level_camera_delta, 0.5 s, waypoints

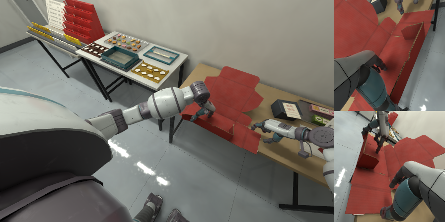R 533 659 302, -2 99 13, -54 -12 83, 40, tips 21 16 153, 21 100 155, 8 54 93. L 221 684 428, -22 97 -8, -91 -24 -35, 80, tips 22 9 152, 22 -128 153, 8 -54 93. Base. Camera 719, 0 82 58, 100 0 0

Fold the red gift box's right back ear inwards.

R540520590500515511499i500500499m500500500 L496512497498499507485t500500500i502516503m500500500 B500500500
